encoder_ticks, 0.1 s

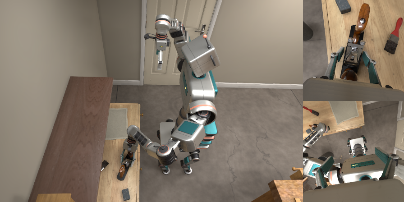R joints 155 -6 -100 48 -100 163 172, 341 35 650, 0 0 -100, 0 -100 0, 144. L joints 89 50 -114 106 -157 105 100, 543 442 29, 19 50 -85, 94 -35 0, 70. Torso joints 354. Camera 464 1065 1474, -6 -64 -76, -100 3 6
3807,1974,905,2596,908,3900,4006,144,3056,2622,750,3251,266,3246,3182,70,354

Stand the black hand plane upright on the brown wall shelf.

3807,1974,905,2596,908,3900,4006,144,3056,2623,750,3251,266,3246,3182,30,354
